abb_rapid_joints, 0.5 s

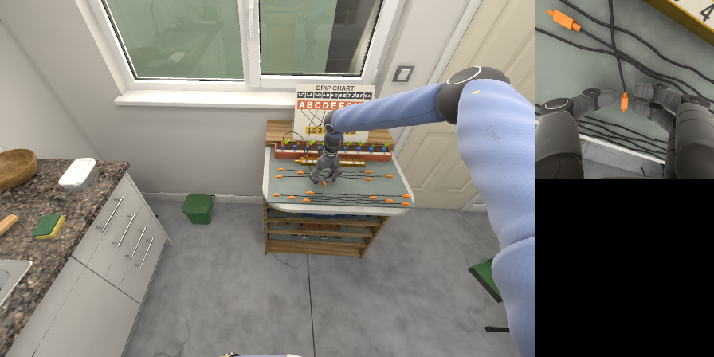R joints 90 23 -132 67 -50 15 -151, 920 -261 865, 0 0 -100, 35 -94 0, 20, tips 0 -22 159, 15 20 160, -15 21 160. Torso joints 896. Base. Camera 140 -5 1712, 68 2 -73, 2 -100 0
MoveAbsJ [90.0,22.5,-131.9,66.7,-50.1,15.0,-150.5], vmax, fine, tool0;
g_MoveTo 20.3;
Set_thumb [0.0,-22.1,158.6];
Set_index [15.2,20.4,160.0];
Set_middle [-15.2,21.0,160.2];
Set_torso [896.2];
Set_base [0.0,0.0,0.0];

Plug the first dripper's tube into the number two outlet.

MoveAbsJ [89.1,22.7,-131.1,66.2,-50.2,14.3,-150.4], vmax, fine, tool0;
g_MoveTo 20.4;
Set_thumb [0.0,-22.2,158.5];
Set_index [15.2,20.0,160.1];
Set_middle [-15.2,21.1,160.1];
